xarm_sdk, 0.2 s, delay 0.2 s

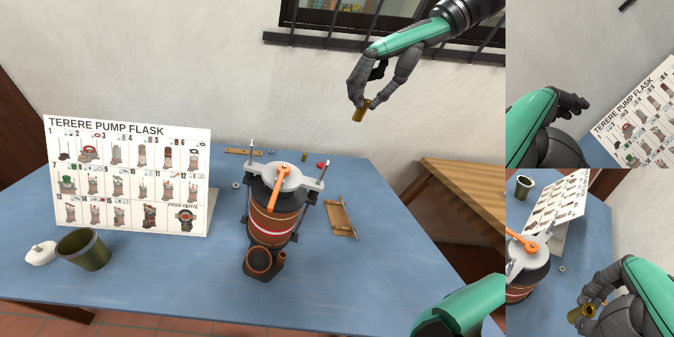R 449 -367 373, 0 2 -100, 60 80 2, 10, tips 15 33 124, 24 57 126, 6 59 125, -10 42 56, -22 42 51. L 431 371 471, 30 -21 -93, -76 54 -36, 96, tips 15 12 123, 21 -106 124, 4 -106 125, -13 -107 122, -28 -104 102. Base. Head -19 27. Camera 189 -30 472, 71 -29 -64, -31 -95 7
right.set_servo_cartesian([448.6, -366.7, 373.1, 178.8, -0.6, 143.4])
right.set_gripper_position(92)
right.move_thumb(15.1, 32.8, 124.0)
right.move_index(23.7, 57.2, 125.6)
right.move_middle(5.5, 59.1, 124.9)
right.move_ring(-10.3, 42.5, 56.1)
right.move_little(-21.9, 41.6, 51.0)
left.set_servo_cartesian([431.4, 370.5, 471.1, -158.9, 0.2, -125.3])
left.set_gripper_position(850)
left.move_thumb(15.1, 12.0, 123.1)
left.move_index(21.1, -105.7, 124.2)
left.move_middle(4.0, -106.2, 125.3)
left.move_ring(-12.5, -106.9, 121.5)
left.move_little(-28.1, -104.4, 102.2)
base.move(0.0, 0.0, 0.0)
head.move(-18.7, 27.2)

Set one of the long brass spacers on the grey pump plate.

right.set_servo_cartesian([386.2, -269.4, 368.2, 178.8, -1.5, 160.5])
right.set_gripper_position(0)
right.move_thumb(15.5, 47.7, 119.1)
right.move_index(21.9, 48.6, 122.5)
right.move_middle(5.5, 51.5, 121.3)
right.move_ring(-10.6, 42.1, 55.8)
right.move_little(-21.5, 41.5, 50.9)
left.set_servo_cartesian([431.4, 370.7, 471.1, -158.9, 0.2, -125.3])
